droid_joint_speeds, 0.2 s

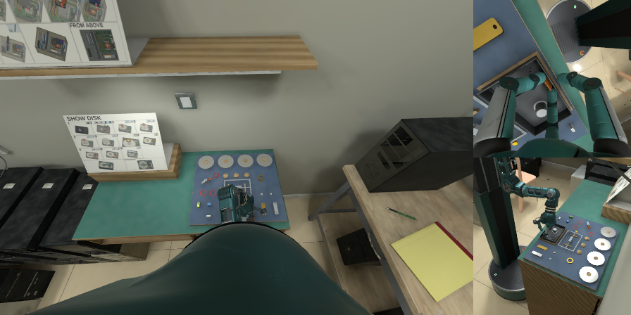R joints -14 -2 100 -34 -91 -124, 345 7 904, -24 -4 -97, -65 75 13, 25, tips 0 -22 153, 16 9 151, -19 11 153. Torso joints 845. Base. Head 7 54. Camera 103 9 1730, 58 7 -81, 12 -99 0

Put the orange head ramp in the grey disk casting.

[0.00, 0.00, 0.00, 0.00, 0.00, 0.00, 0.81, 0.000, -0.008, 0.000, 0.000, 0.000, 0.000, 0.000, 0.000, 0.000, 0.000, 0.000, 0.000, 0.00, 0.00, 0.00]
